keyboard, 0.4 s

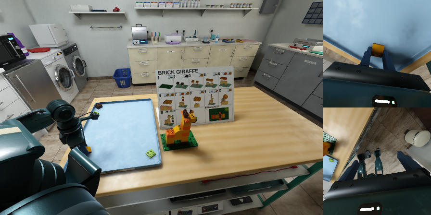R 381 167 135, 0 100 0, 84 0 -54, 110. L -325 457 324, -1 100 2, 55 2 -83, 31. Base. Camera 483, 0 59 81, 100 0 0

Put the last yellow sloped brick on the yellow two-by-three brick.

L> d27 r35 w3 e1 x29
